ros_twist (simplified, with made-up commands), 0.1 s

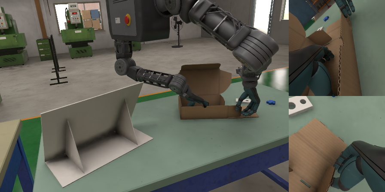R 379 -305 47, -44 29 -85, 74 -42 -53, 20, tips 15 30 124, 21 64 125, 4 64 126, -12 65 122. L 239 -135 6, 4 7 -100, -97 24 -2, 96, tips 15 25 115, 21 -119 116, 4 -120 117, -13 -120 114. Base. Camera -525 -903 521, 47 81 -35, 85 -52 -7

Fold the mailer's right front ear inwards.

right_twist: {linear: {x: 0.024, y: 0.145, z: 0.006}, angular: {x: 0.22, y: -0.19, z: 0.40}}
right_gripper: {position: 0.020}
right_thumb: {thumb_x: 0.000, thumb_y: 0.000, thumb_z: 0.000}
right_index: {index_x: 0.000, index_y: 0.000, index_z: 0.000}
right_middle: {middle_x: 0.000, middle_y: 0.000, middle_z: 0.000}
right_ring: {ring_x: 0.000, ring_y: 0.000, ring_z: 0.000}
left_twist: {linear: {x: 0.000, y: 0.000, z: 0.000}, angular: {x: 0.00, y: 0.00, z: 0.00}}
left_gripper: {position: 0.096}
left_thumb: {thumb_x: 0.000, thumb_y: 0.000, thumb_z: 0.000}
left_index: {index_x: 0.000, index_y: 0.000, index_z: 0.000}
left_middle: {middle_x: 0.000, middle_y: 0.000, middle_z: 0.000}
left_ring: {ring_x: 0.000, ring_y: 0.000, ring_z: 0.000}
cmd_vel: {linear: {x: 0.000, y: 0.000}, angular: {z: 0.00}}
